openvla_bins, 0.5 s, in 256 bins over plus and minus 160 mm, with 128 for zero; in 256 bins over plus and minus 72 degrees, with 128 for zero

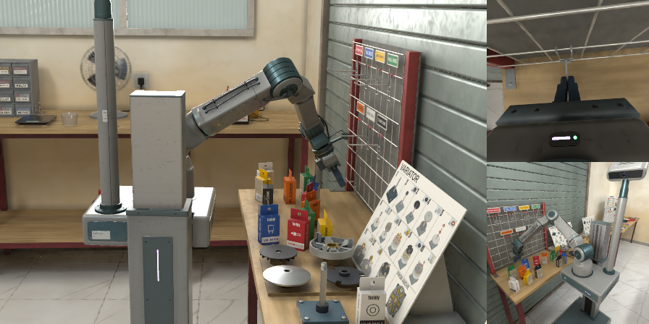R 337 71 2180, 49 84 25, 6 25 -97, 3. Base. Camera 674, 1 -97 -24

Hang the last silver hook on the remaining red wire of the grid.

128 120 126 128 128 128 0 128 128 128
